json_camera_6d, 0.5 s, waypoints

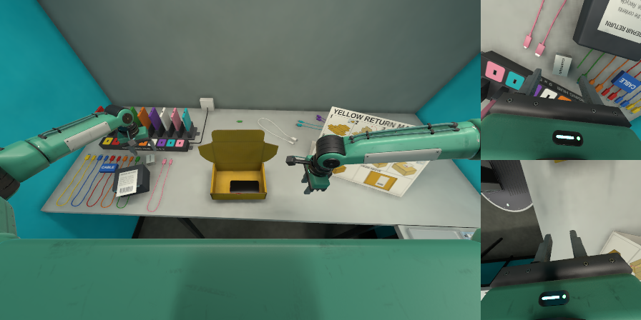R 244 97 638, 0 57 82, 0 -82 57, 35. L -450 -45 811, 1 58 82, -94 28 -19, 74. Base. Head 0 55. Camera 732, 0 -57 -82
{"right": {"position": [0.244, 0.097, 0.638], "rotation": [-1.000, -0.001, -0.001, 0.000, -0.819, 0.574], "gripper": 0.035}, "left": {"position": [-0.450, -0.045, 0.811], "rotation": [0.335, 0.769, -0.544, -0.942, 0.278, -0.188], "gripper": 0.074}, "base": [0.000, 0.000, 0.000], "head": [0.001, 0.962]}

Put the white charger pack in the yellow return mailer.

{"right": {"position": [0.244, 0.097, 0.637], "rotation": [-1.000, -0.001, 0.000, 0.000, -0.819, 0.574], "gripper": 0.035}, "left": {"position": [-0.456, -0.046, 0.819], "rotation": [0.310, 0.782, -0.541, -0.951, 0.254, -0.179], "gripper": 0.074}, "base": [0.000, 0.000, 0.000], "head": [0.001, 0.961]}
